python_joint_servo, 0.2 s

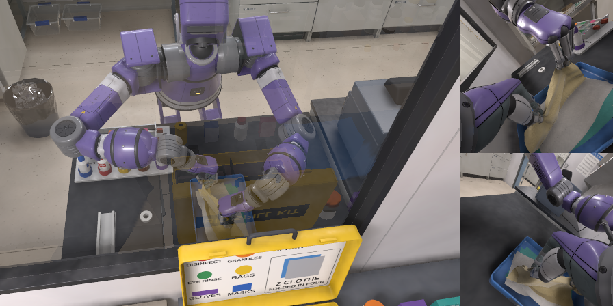R joints 106 53 -78 124 95 -60 -24, 399 -64 112, 0 0 -100, 0 100 0, 0, tips 14 38 125, 17 51 125, 3 47 125, -13 47 121. L joints 94 16 -52 74 86 -86 -55, 543 -21 91, 0 -1 -100, 21 98 -1, 0, tips 16 -41 125, 22 -52 126, 3 -45 124, -12 -47 122. Torso joints 340. Base. Camera 1152 -252 1169, -61 22 -76, 28 96 5
right.servo_j([1.851, 0.930, -1.361, 2.160, 1.661, -1.049, -0.417])
right.gripper.move(0.000)
right.move_thumb(0.014, 0.038, 0.125)
right.move_index(0.017, 0.051, 0.125)
right.move_middle(0.003, 0.047, 0.125)
right.move_ring(-0.013, 0.047, 0.121)
left.servo_j([1.645, 0.276, -0.908, 1.293, 1.497, -1.502, -0.959])
left.gripper.move(0.000)
left.move_thumb(0.016, -0.041, 0.125)
left.move_index(0.022, -0.052, 0.126)
left.move_middle(0.003, -0.045, 0.124)
left.move_ring(-0.012, -0.047, 0.122)
torso.move(0.340)
base.move(0.000, 0.000, 0.000)

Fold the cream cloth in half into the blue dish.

right.servo_j([1.856, 0.923, -1.359, 2.140, 1.696, -1.083, -0.474])
right.move_thumb(0.018, 0.062, 0.115)
right.move_index(0.020, 0.036, 0.119)
right.move_middle(0.005, 0.041, 0.122)
left.servo_j([1.638, 0.279, -0.901, 1.294, 1.505, -1.497, -0.965])
left.move_thumb(0.018, -0.072, 0.110)
left.move_index(0.019, -0.032, 0.117)
left.move_middle(0.005, -0.039, 0.121)
left.move_ring(-0.012, -0.048, 0.121)
